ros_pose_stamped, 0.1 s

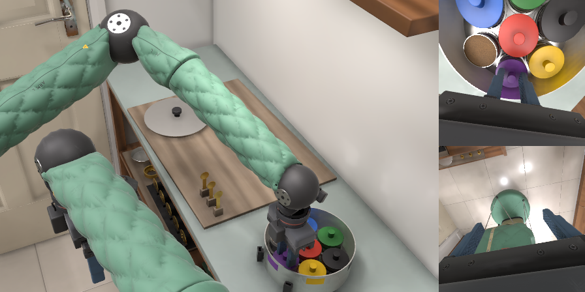R 349 -101 260, 0 0 -100, 0 -100 0, 110. L 754 -135 59, 0 1 -100, 0 -100 -1, 28. Base. Camera 283 -725 975, 35 69 -63, 89 -45 1
right_pose: {position: {x: 0.3493, y: -0.1013, z: 0.2604}, orientation: {x: -1.000, y: 0.000, z: 0.002, w: 0.000}}
right_gripper: {position: 0.1100}
left_pose: {position: {x: 0.7537, y: -0.1345, z: 0.0586}, orientation: {x: -1.000, y: 0.000, z: 0.000, w: 0.003}}
left_gripper: {position: 0.0277}
base: {forward: 0.0000, left: 0.0000, turn_left: 0.000}

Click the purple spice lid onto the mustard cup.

right_pose: {position: {x: 0.3487, y: -0.1011, z: 0.2606}, orientation: {x: -1.000, y: 0.000, z: 0.001, w: 0.000}}
left_pose: {position: {x: 0.7531, y: -0.1345, z: 0.0588}, orientation: {x: -1.000, y: 0.000, z: -0.001, w: 0.001}}
left_gripper: {position: 0.0283}
base: {forward: -0.0001, left: 0.0000, turn_left: 0.000}
